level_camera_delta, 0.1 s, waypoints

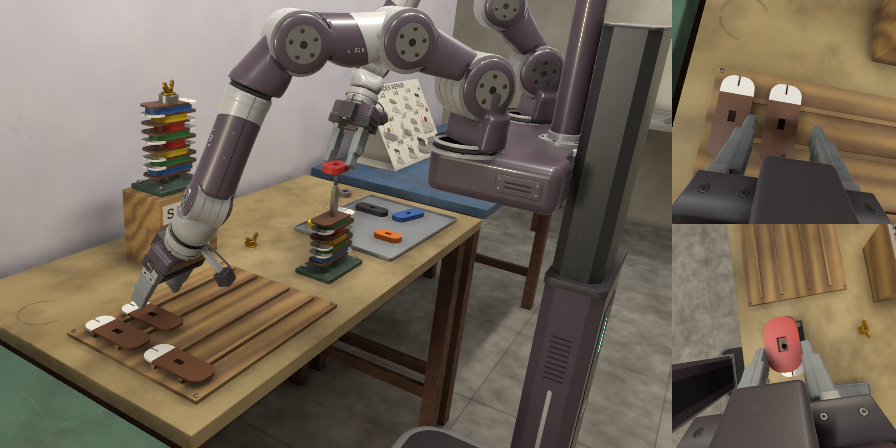R 32 321 1234, -26 87 -43, -85 1 53, 41. L -275 496 933, -45 85 29, 54 0 84, 65. Base. Camera 1347, 2 35 94, 100 -7 0

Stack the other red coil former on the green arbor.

R503518502500500500490 L499512500500502500500 B500500500
